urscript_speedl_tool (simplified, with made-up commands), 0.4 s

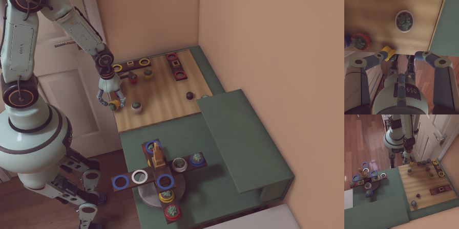R -287 1024 963, 3 100 1, -17 1 -99, 67, tips 0 -42 146, 36 21 146, -36 21 146. Base. Camera 1130, -3 76 65, 100 4 0

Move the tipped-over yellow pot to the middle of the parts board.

speedl(in_tool([-0.068, -0.078, 0.049, -0.05, -0.05, 0.53]), a=5)
rq_move(134)
set_thumb([0.000, 0.000, 0.000])
set_index([0.000, 0.000, 0.000])
set_middle([0.000, 0.000, 0.000])
set_base([0.000, 0.000, 0.000])
